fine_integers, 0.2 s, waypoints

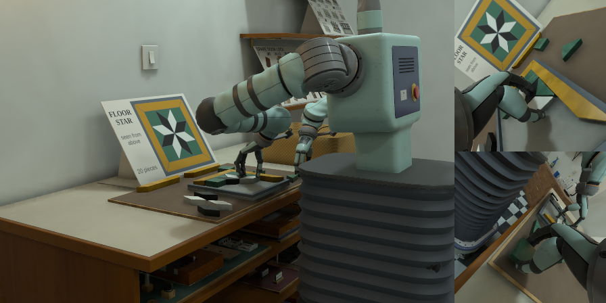R 327 -265 29, 0 0 -100, 1 100 0, 40, tips 13 13 104, 20 65 106, 6 65 106. L 405 -44 51, 1 1 -100, -100 7 0, 43, tips 13 -13 105, 20 -68 106, 5 -69 105. Base. Camera -441 1390 423, 54 -83 -18, -84 -54 0
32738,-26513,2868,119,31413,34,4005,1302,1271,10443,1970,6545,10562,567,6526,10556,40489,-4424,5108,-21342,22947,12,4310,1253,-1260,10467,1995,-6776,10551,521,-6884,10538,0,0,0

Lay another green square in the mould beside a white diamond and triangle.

32786,-26529,3251,120,31411,31,2468,1298,2450,10239,1976,5844,10455,563,5828,10352,40526,-3966,5354,-21170,23166,46,4335,1233,-1172,10467,1993,-6674,10552,482,-7043,10542,4,-6,-2
